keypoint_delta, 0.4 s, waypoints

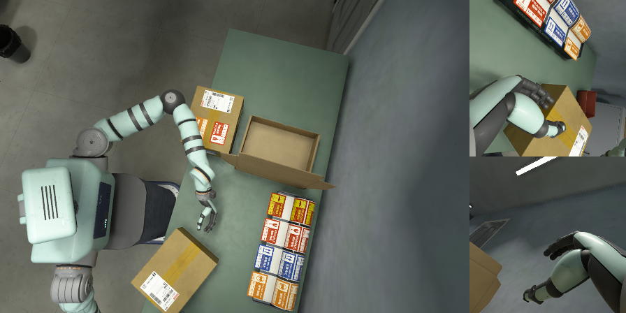R -167 963 -314, 65 22 73, 27 -96 5, 61, tips 13 0 105, 18 71 105, 3 76 105. L -118 1061 -47, -35 2 -94, -53 -83 18, 33, tips 13 -16 105, 18 -62 105, 4 -62 105. Base. Camera 1270, -1 98 20, 100 1 0

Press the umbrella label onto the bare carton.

R595520553542471474540501439t500506500i500492500m500492500 L504545512560412512563392496t500497499i500502500m500501500 B500500500
